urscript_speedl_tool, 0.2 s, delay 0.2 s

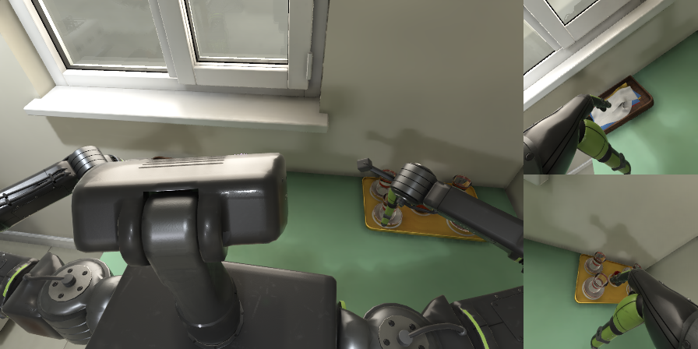R 304 654 513, -5 100 4, 59 0 81, 96, tips 15 -12 123, 24 105 124, 6 106 125, -10 40 66, -21 39 59. L -318 639 581, 12 99 -1, -23 2 -97, 96, tips 15 13 123, 24 -106 124, 7 -106 125, -10 -40 66, -21 -39 60. Base. Camera 819, -3 71 70, 100 5 0

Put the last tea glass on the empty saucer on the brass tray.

speedl(in_tool([-0.012, -0.083, -0.017, -0.02, 0.00, -0.09]), a=5) # right
rq_move(0) # right
set_thumb([0.000, 0.000, 0.000]) # right
set_index([0.000, 0.000, 0.000]) # right
set_middle([0.000, 0.000, 0.000]) # right
set_ring([0.000, 0.000, 0.000]) # right
set_little([0.000, 0.000, 0.000]) # right
speedl(in_tool([0.000, 0.000, 0.000, 0.00, 0.00, 0.00]), a=5) # left
rq_move(0) # left
set_thumb([0.000, 0.000, 0.000]) # left
set_index([0.000, 0.000, 0.000]) # left
set_middle([0.000, 0.000, 0.000]) # left
set_ring([0.000, 0.000, 0.000]) # left
set_little([0.000, 0.000, 0.000]) # left
set_base([0.000, 0.000, 0.00])
